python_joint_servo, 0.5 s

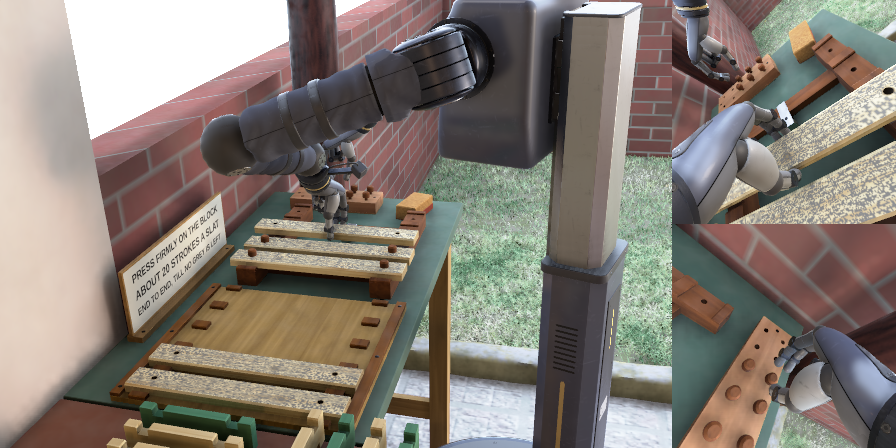R joints 57 54 -80 94 47 -42 37, 578 -257 66, 0 0 -100, 96 29 0, 23, tips 15 27 124, 24 66 125, 6 66 125, -10 41 66, -21 39 60. L joints 70 32 -106 106 57 -34 12, 420 -1 50, 0 0 -100, -28 96 0, 44, tips 14 -17 124, 24 -76 125, 6 -76 126, -11 -43 56, -22 -42 51. Torso joints 773. Base. Camera -424 1211 691, 52 -76 -39, -83 -55 -5
right.servo_j([0.988, 0.951, -1.395, 1.647, 0.827, -0.730, 0.638])
right.gripper.move(0.023)
right.move_thumb(0.015, 0.027, 0.124)
right.move_index(0.024, 0.066, 0.125)
right.move_middle(0.006, 0.066, 0.125)
right.move_ring(-0.010, 0.041, 0.066)
right.move_little(-0.021, 0.039, 0.060)
left.servo_j([1.220, 0.562, -1.852, 1.848, 0.998, -0.588, 0.210])
left.gripper.move(0.044)
left.move_thumb(0.014, -0.017, 0.124)
left.move_index(0.024, -0.076, 0.125)
left.move_middle(0.006, -0.076, 0.126)
left.move_ring(-0.011, -0.043, 0.056)
left.move_little(-0.022, -0.042, 0.051)
torso.move(0.773)
base.move(0.000, 0.000, 0.000)

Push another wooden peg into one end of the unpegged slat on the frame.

right.gripper.move(0.024)
right.move_thumb(0.015, 0.028, 0.124)
right.move_ring(-0.010, 0.041, 0.065)
right.move_little(-0.021, 0.039, 0.059)
left.servo_j([1.216, 0.565, -1.846, 1.866, 0.979, -0.601, 0.229])
left.gripper.move(0.030)
left.move_thumb(0.015, -0.039, 0.119)
left.move_index(0.023, -0.064, 0.123)
left.move_middle(0.006, -0.064, 0.122)
left.move_little(-0.022, -0.042, 0.050)
